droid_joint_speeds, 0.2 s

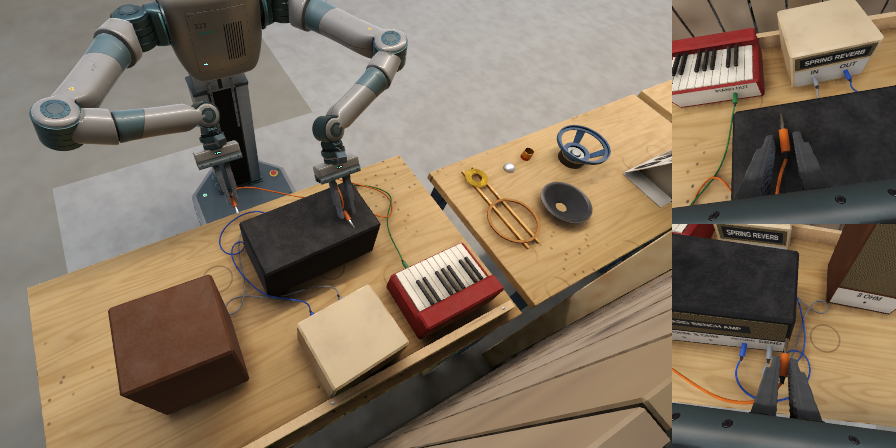R joints 94 38 -107 133 -133 83 102, 584 -150 178, 58 0 -82, 0 -100 0, 13. L joints 93 31 -103 96 -124 67 77, 776 146 190, 57 1 -82, 2 -100 0, 28. Torso joints 801. Base. Camera 1328 -249 1168, -45 30 -84, 45 89 8

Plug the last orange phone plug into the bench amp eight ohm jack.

[0.00, 0.00, 0.00, 0.00, 0.00, 0.00, 0.00, 1.00, 0.00, 0.00, 0.00, 0.00, 0.00, 0.00, 0.00, 1.00, 0.000, 0.000, 0.000, 0.00]
